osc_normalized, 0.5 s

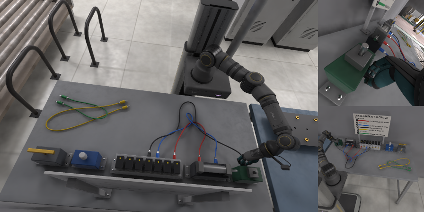R 601 176 53, 21 14 -97, -1 -99 -15, 9, tips 11 30 104, 21 52 106, 6 52 105. Base. Camera 806 -311 825, -52 6 -85, -7 99 11

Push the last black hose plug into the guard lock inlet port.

[0.017, -0.006, 0.001, 0.000, 0.000, 0.000, 1.00, 0.000, 0.000, 0.000, 0.000, 0.000, 0.000, 0.000, 0.000, 0.000, 0.000, 0.000, 0.000]
